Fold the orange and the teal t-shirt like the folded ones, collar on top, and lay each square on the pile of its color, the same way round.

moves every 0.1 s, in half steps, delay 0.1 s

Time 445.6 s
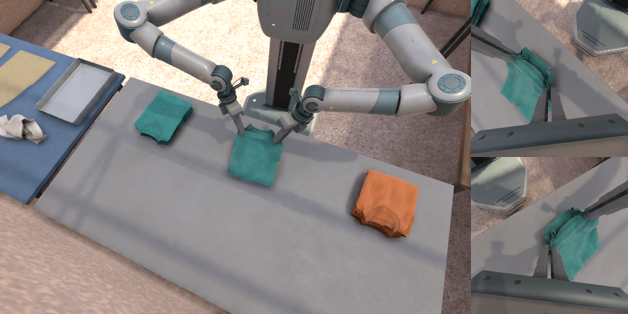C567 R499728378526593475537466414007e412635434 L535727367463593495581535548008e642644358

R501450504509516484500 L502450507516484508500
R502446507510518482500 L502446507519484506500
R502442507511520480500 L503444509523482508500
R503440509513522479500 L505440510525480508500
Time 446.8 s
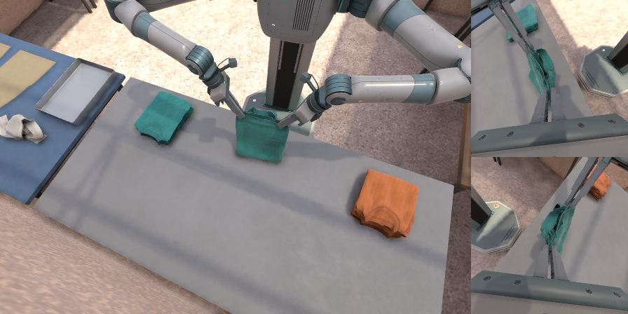C567 R500702382547586481498479402007e404628448 L537701370450586513556521580008e655637364

R503454509509512486500 L503454509515488505500e518486508
R503454509509512486500 L503456509515488507500
R503456509506512487500 L504456508513488506500
R503458509506514487500 L504458508513488504500
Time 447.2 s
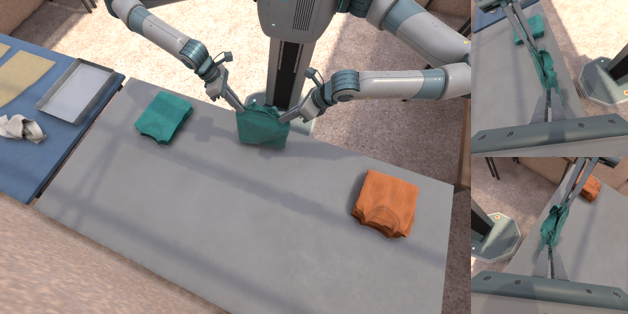C567 R500695383552583481490484402007e402627452 L537694372446583516550516585008e658635365

R503458509508514488500 L504458508513488504500
R502460507508512488500 L504460508515488505500
R502462507508512488500 L504462508515488505500
R504464508508512488500 L502464507515488505500
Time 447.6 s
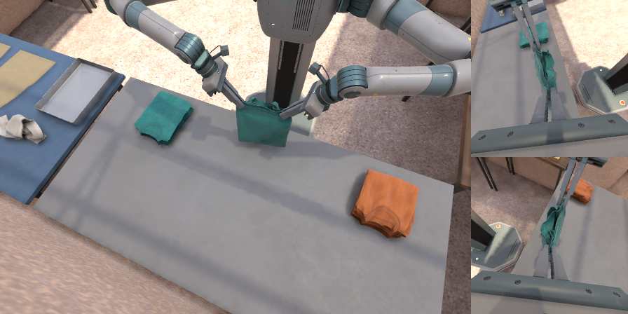C567 R501688384556580481482489402007e401626455 L538688372443580518543510589008e661634367

R504466508506512487500 L502466507513488506500
R502468507506514487500 L501468509513486506500
R502470507506514487500 L502470507513486506500
R502472507508514488500 L502470507513486504500
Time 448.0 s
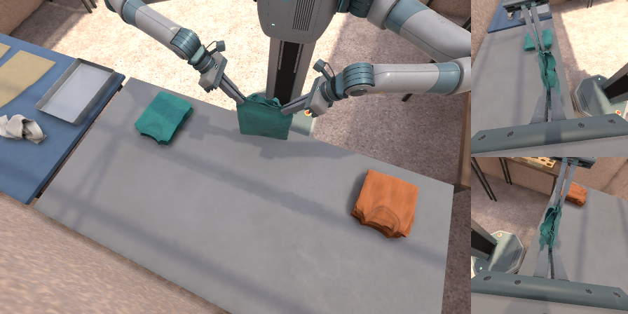C567 R501684385560577479474495404007e399626458 L538683373439577520537505593008e663634368

R503474505508512488500 L503474505513488504500
R503480505 L503482505509492503500
hold
hold
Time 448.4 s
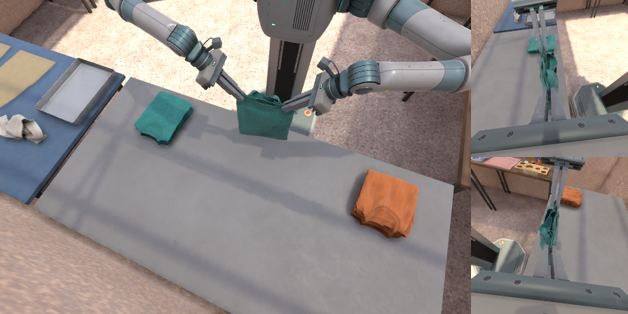C567 R501680385563575479469499405007e399627460 L538680374437574521532501595008e665634369

hold
hold
hold
hold
